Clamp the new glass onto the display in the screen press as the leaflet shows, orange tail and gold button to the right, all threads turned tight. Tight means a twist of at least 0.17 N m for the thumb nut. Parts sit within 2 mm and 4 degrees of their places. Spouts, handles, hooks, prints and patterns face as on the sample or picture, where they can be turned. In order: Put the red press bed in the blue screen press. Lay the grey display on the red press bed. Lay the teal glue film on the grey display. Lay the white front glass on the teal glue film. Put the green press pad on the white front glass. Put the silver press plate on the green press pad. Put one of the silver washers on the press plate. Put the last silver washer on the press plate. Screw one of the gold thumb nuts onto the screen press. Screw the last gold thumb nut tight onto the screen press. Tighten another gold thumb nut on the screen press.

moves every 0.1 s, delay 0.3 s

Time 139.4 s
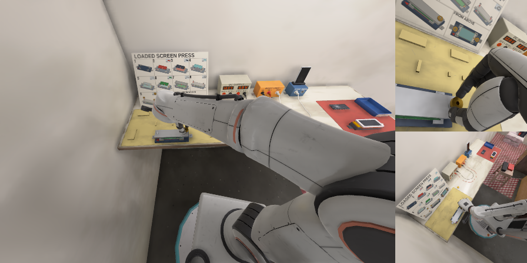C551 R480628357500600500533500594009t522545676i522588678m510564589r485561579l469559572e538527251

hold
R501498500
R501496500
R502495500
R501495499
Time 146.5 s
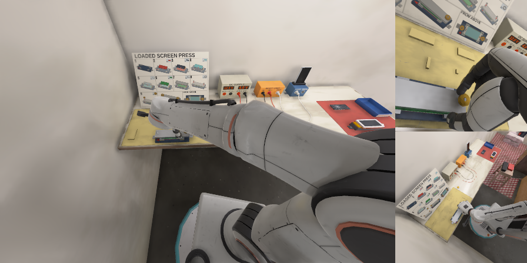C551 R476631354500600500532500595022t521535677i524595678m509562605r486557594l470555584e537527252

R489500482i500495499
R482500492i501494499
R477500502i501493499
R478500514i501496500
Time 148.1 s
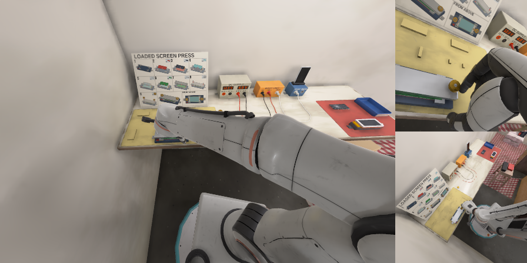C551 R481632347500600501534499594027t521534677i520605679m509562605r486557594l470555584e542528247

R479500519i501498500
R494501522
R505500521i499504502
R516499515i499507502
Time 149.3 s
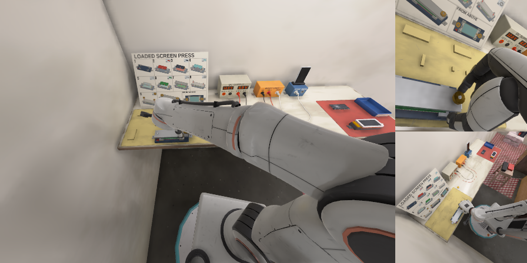C551 R479632354500600500534500594026t521534677i521602679m509562605r486557594l470555584e538527251

R508499479i500495499
R498499479i500493499
R487500485i501493499
R479500494i501493499
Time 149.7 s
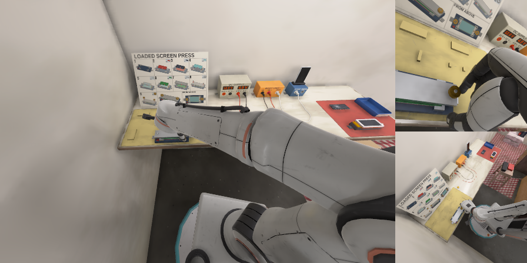C551 R482632350500600501534500594026t521534677i520603679m509562605r486557594l470555584e541528248

R477500506
R479500516
R492500520i500503500
R504500521i500504501
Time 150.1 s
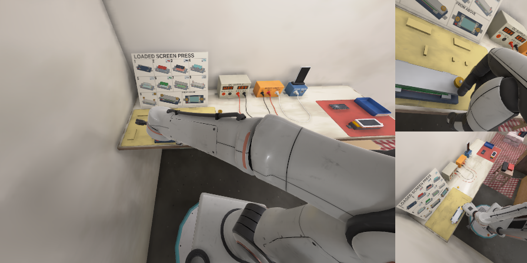C551 R476632345500600501535499594022t521534677i521594677m509561605r486557594l470555584e541528248

R515499515i499506501
R522498508i499508502
R525499496i498509501
R523501485
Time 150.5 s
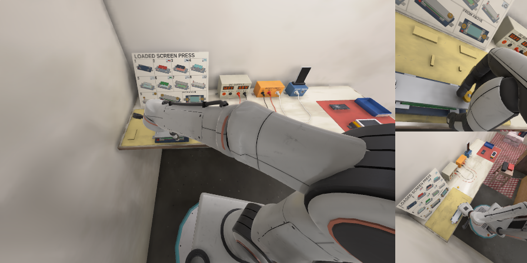C551 R474632353500600500534500594020t521535677i523591677m509562605r486557594l470555584e536528253

R511500479i498498500
R499500478i499496500
R488500484i499494500
R480500492i501492499
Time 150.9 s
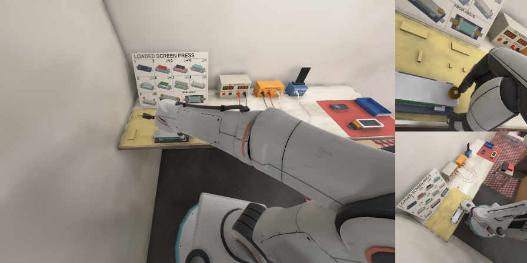C551 R481632351499600500533500594027t521535677i521604678m509562605r486557594l470555584e540528248

R476500504i501490499
R474500514i502490498
R478499519
R489499514i500502500
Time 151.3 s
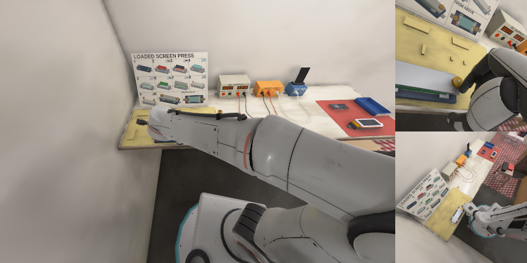C551 R478632344501600501537499593025t521534677i520601678m509561605r486557594l470555584e541528248

R496491507i500504501
R500485501
R501488500
hold
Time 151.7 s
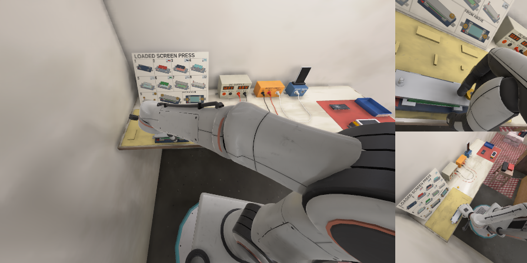C551 R470631350501600500534500594022t521534677i522594677m509562606r486557594l470555584e535528253

hold
hold
hold
hold
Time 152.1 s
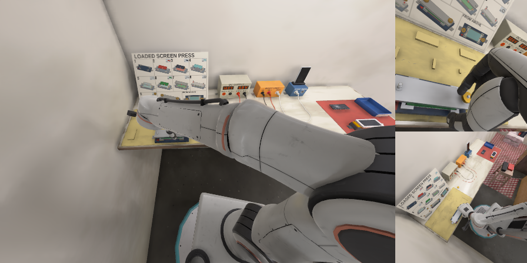C551 R470628351500600500534500594023t521535677i522597678m509562605r486557594l470555584e536528253

hold
R501498500t500501499
R503492501
R507486505t500501500
R517486514
R527489523500499500500
R534493529
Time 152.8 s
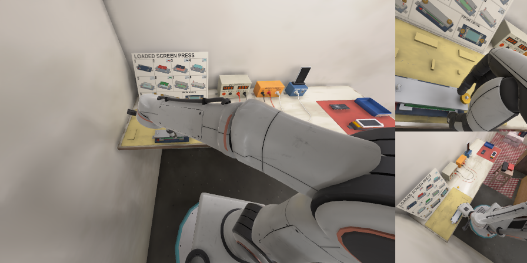C551 R471625351500600500534500594022t521535676i522597678m509562605r486557594l470555584e537528252

R538496532
R540499533
R540500533501499499500
R540499533
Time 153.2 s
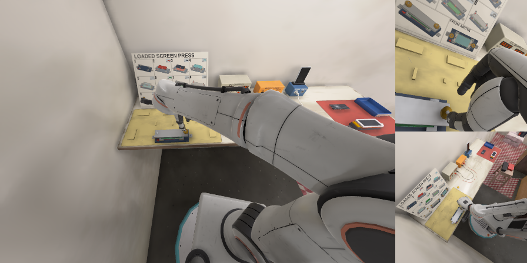C551 R480622360500600500533500595022t521536677i522597678m509562605r486557594l470555584e538527251

R539499533
R540499533
R539500533501499500500
R539500533
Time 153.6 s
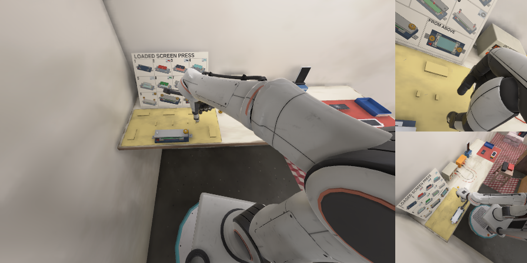C551 R497622374500600499531501595022t521536677i522597678m509562605r486557594l470555584e537528254

R539501533
R539505533502500499500
R536512530502499499500
R526520521
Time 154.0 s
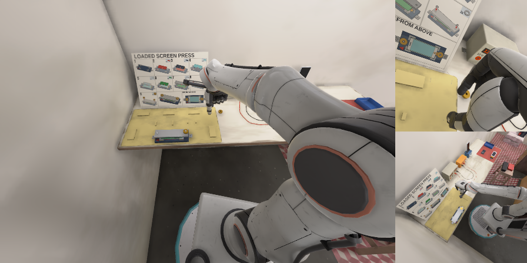C551 R516622391499600499530501595022t521536677i522597678m509562605r486557594l470555584e536528261

R514525511
R506523504
R502517501
R500509499
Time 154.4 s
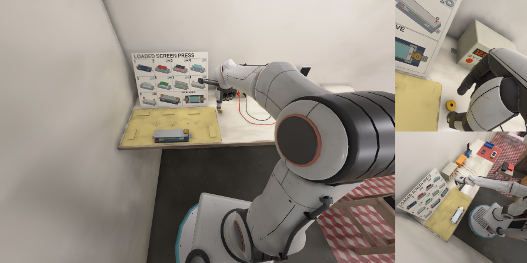C551 R529628402499600499529501596022t521536677i522597678m509562605r486557594l470555584e536530271

hold
hold
hold
hold
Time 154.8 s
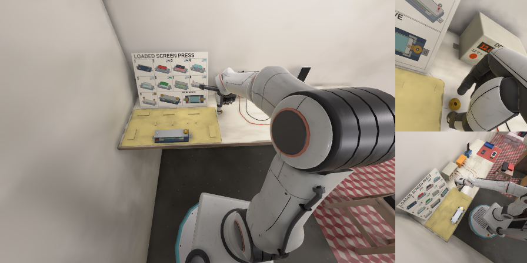C551 R530635403500600500529500596022t521536677i522597678m509562605r486557594l470555584e536531275

hold
hold
R500499498
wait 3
R505501503
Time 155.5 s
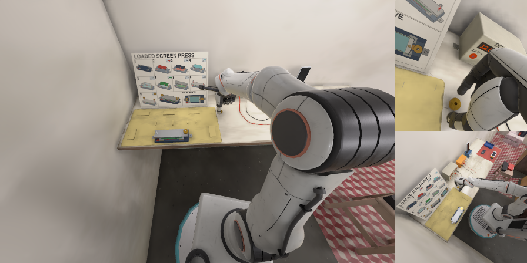C551 R530635403500600500530500596022t521536677i522597678m509562605r486557594l470555584e536531274

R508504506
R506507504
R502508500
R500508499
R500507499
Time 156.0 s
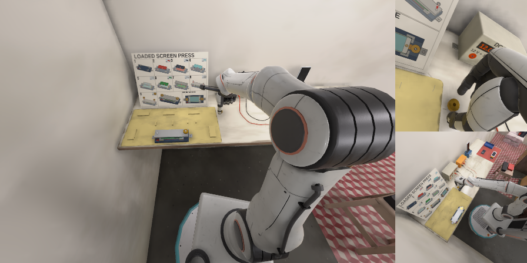C551 R531636404500600500530500596022t521536677i522597678m509562605r486557594l470555584e536531276

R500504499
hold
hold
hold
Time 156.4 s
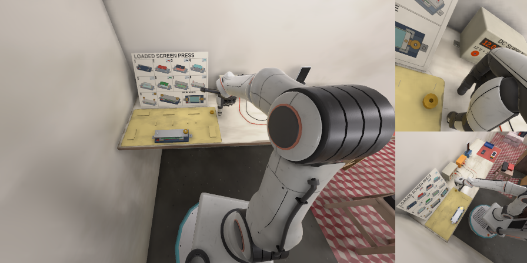C551 R532640405500600500529500596022t521536677i522597678m509562605r486557594l470555584e536532278

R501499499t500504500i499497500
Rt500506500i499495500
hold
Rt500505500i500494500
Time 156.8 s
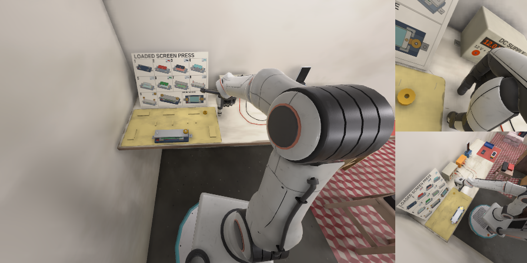C551 R532640405500600500530500596022t521536677i522597678m509562605r486557594l470555584e536532278

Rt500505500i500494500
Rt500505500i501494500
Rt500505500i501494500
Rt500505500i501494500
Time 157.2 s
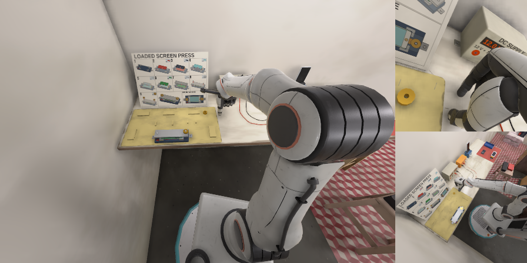C551 R532640405500600500530500596014t521541677i521593678m509562605r486557594l470555584e536532278

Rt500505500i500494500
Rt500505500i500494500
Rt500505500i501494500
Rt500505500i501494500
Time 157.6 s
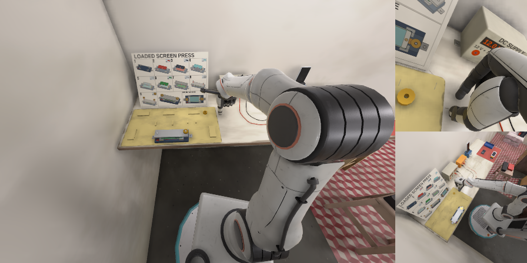C551 R532640405500600500530500596004t521548677i522585678m509562605r486557594l470555584e536532278

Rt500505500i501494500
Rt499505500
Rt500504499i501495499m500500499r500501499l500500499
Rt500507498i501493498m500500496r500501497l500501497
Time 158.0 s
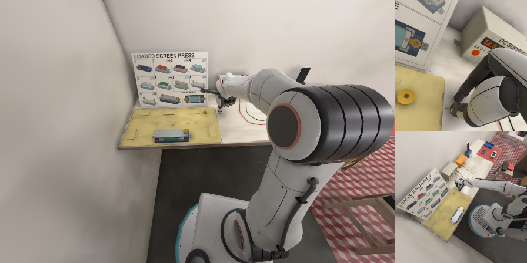C551 R532640405500600500530500596000t522554677i523578679m509562605r486557594l470555584e536532278

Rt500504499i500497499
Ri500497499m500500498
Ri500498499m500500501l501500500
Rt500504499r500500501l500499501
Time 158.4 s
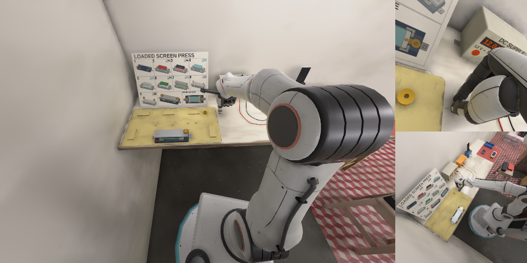C551 R532640405500600500530500596000t521557677i524574679m509562604r486557592l470556583e536532278

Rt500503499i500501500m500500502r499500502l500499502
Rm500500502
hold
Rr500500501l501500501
